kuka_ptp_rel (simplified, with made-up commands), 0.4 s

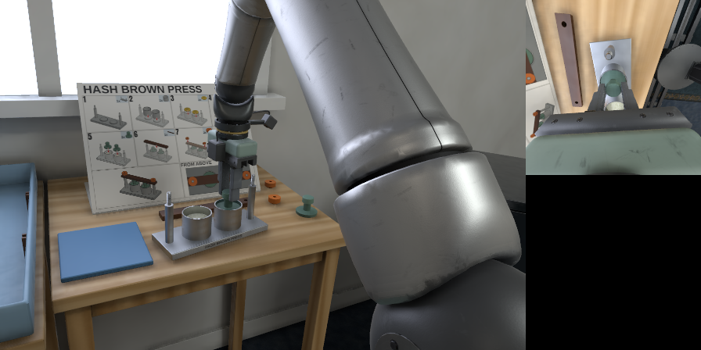R joints 0 42 -13 86 11 54 62, 621 -92 93, 0 0 -100, -98 -19 0, 28. Torso joints 473. Base. Camera -62 213 421, 82 -46 -36, -46 -88 8

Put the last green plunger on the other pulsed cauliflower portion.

PTP_REL {A1 0.10, A2 -0.80, A3 -0.19, A4 -0.52, A5 -0.19, A6 1.29, A7 -0.06}
GRIP(42.2)
